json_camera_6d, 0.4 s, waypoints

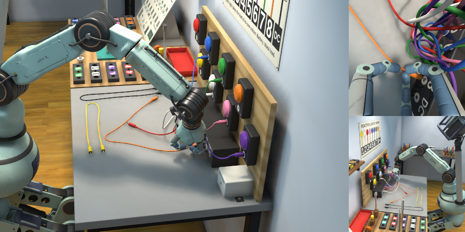R 54 103 1679, 1 55 83, 99 -14 9, 11, tips 0 -24 134, 8 0 136, -8 2 136. Base. Camera 988, 4 -86 -52
{"arm": {"position": [0.054, 0.103, 1.679], "rotation": [-0.167, -0.822, 0.544, 0.986, -0.144, 0.085], "gripper": 0.011, "thumb": [0.000, -0.024, 0.134], "index": [0.008, 0.000, 0.136], "middle": [-0.008, 0.002, 0.136]}, "base": [0.000, 0.000, 0.000]}

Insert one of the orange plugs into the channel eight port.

{"arm": {"position": [0.062, 0.116, 1.681], "rotation": [-0.167, -0.823, 0.544, 0.986, -0.144, 0.085], "gripper": 0.007, "thumb": [0.000, -0.024, 0.134], "index": [-0.004, -0.001, 0.130], "middle": [0.006, 0.000, 0.127]}, "base": [0.000, 0.000, 0.000]}
